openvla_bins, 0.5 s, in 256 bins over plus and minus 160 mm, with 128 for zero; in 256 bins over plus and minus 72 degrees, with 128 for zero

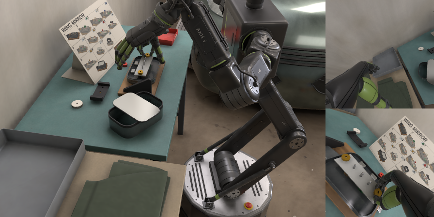R -78 -274 1743, 1 77 64, -100 5 -5, 17, tips 17 30 124, 24 61 126, 7 63 125, -10 43 56, -22 42 51. L -61 -134 980, -1 77 64, 100 -4 6, 96, tips 15 12 123, 21 -106 124, 4 -106 125, -13 -107 122, -28 -104 102. Base. Camera 1791, 1 -77 -63

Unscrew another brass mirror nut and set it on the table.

128 128 128 128 108 112 86 128 121 129 128 138 129 128 136 129 128 126 131 129 125 131 128 128 128 128 128 128 255 128 128 128 128 128 128 128 128 128 128 128 128 128 128 128 128 128 128
